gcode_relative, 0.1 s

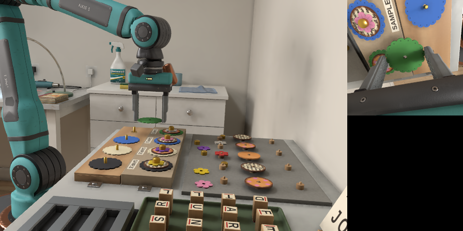R 474 -20 69, 0 0 -100, -97 -25 0, 66. Camera 847 -838 264, -34 92 -21, 93 36 3

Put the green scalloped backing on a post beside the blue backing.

G91 G1 X-10.0 Y2.5 Z-6.7 A0.0 B0.0 C0.0 S62.8
